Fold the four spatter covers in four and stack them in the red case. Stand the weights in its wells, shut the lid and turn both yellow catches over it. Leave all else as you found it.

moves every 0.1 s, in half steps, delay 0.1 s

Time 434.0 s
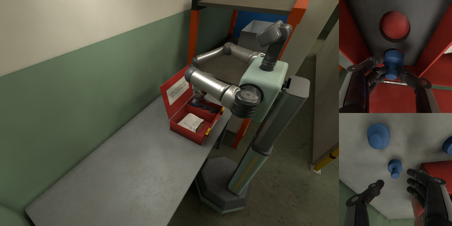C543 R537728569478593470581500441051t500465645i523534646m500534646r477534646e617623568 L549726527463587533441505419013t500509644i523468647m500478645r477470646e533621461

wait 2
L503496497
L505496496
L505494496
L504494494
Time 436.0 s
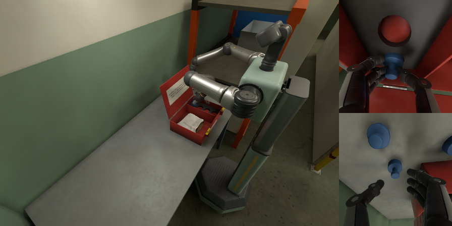C543 R537728569478593470581500441051t500465645i523534646m500534646r477534646e617623568 L550729527462586534441506419013t500509644i523468647m500478645r477470646e532626460

L500502496
L501502497
L501496497
hold
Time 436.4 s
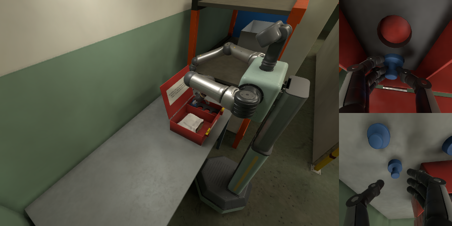C543 R537728569478593470581500441051t500465645i523534646m500534646r477534646e617623568 L550729527462586534441506419013t500509643i523468647m500478645r477470646e532627460

L500496496
hold
hold
L501496497
Lt500501499i500501500m500499499
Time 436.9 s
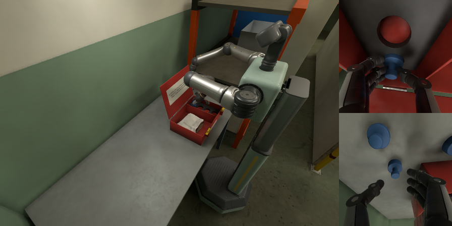C543 R537728569478593470581500441051t500465645i523534646m500534646r477534646e617623568 L550729527462586534441506419013t500509643i523468647m500478645r477470646e532627460

Lt500506498i500500501m500494500
Li500501500m500495499
Lt500506498i500501500m500495499
Lt500506498m500493500
